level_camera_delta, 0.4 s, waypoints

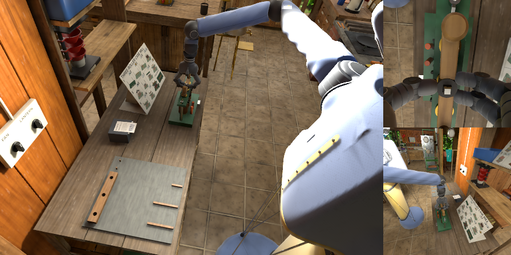R 34 919 1206, -3 100 -1, -99 -3 15, 22, tips 0 -24 158, 15 20 160, -15 20 160. Base. Camera 1116, 5 73 69, 100 -7 0

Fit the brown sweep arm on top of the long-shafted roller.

R500500500500500500511t500493501i500507500m500507500 B500500500
